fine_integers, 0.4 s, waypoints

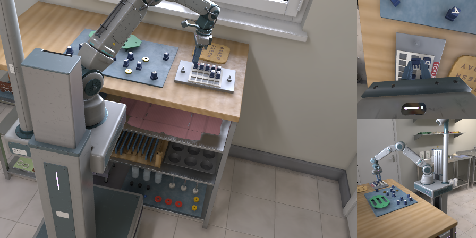R 509 -351 96, -7 9 -99, 97 23 -5, 20. Base. Camera -948 -418 971, 76 5 -65, 17 -98 11
50904,-35099,9635,-18867,-23663,-421,1976,0,0,0

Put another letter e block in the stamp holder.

50114,-40793,8398,-21172,-21507,-268,0,0,0,0
